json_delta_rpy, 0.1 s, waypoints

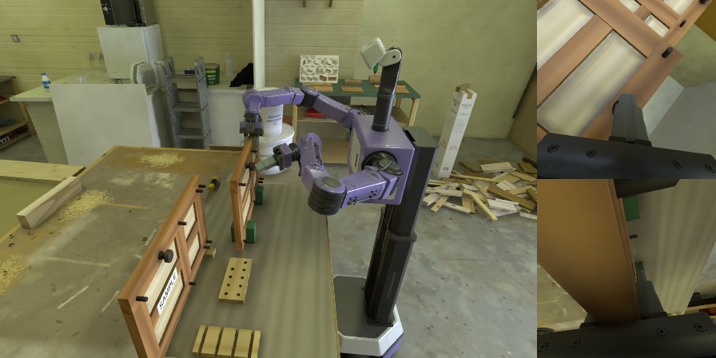R 555 10 284, 1 38 -93, -100 1 0, 28. L 496 205 315, 86 44 -26, 0 50 86, 0. Base. Camera 363 1205 866, 8 -86 -51, -100 -10 0

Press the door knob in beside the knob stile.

{"right": {"position": {"x": 1.1, "y": 2.3, "z": -12.6}, "rotation": {"roll": 0.8, "pitch": 0.3, "yaw": 0.8}, "grip": 0.19}, "left": {"position": {"x": 16.4, "y": 1.2, "z": -3.2}, "rotation": {"roll": 0.2, "pitch": 0.2, "yaw": -0.1}}, "base": {"forward": -0.1, "left": 0.0, "turn_left": 0.0}}
